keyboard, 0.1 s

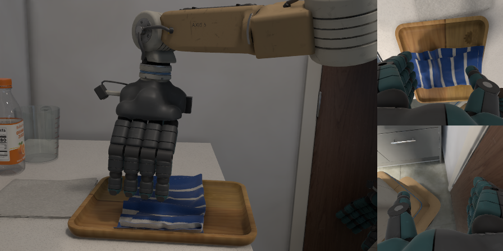R 616 624 1244, -65 75 4, 9 3 100, 156, tips 0 -96 181, 43 93 184, 14 93 184, -14 93 184, -43 93 184. L -70 247 727, -5 100 0, 12 0 99, 138, tips 0 83 181, 43 -81 184, 14 -81 184, -14 -81 184, -43 -81 184. Camera 1245, 1 21 98, 100 -3 0

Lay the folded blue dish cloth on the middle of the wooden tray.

L> a4 f3 s1 e3 j1 x7
